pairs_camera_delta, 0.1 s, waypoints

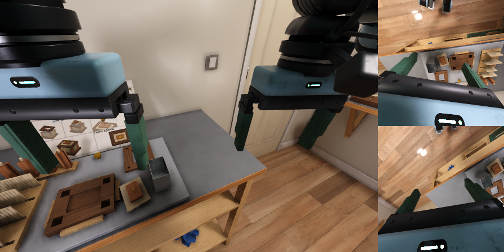R 148 27 251, 0 84 55, -100 2 -4, 110. L -121 44 184, 0 84 55, -100 3 -4, 110. Head -3 33. Camera 1300, 0 -84 -55

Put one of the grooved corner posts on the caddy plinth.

R: position x=+0 y=+0 z=+0 rotation rx=+0.0 ry=+0.4 rz=+0.2 | L: position x=-11 y=-4 z=+7 rotation rx=+0.0 ry=+0.4 rz=+0.2 grip=-40
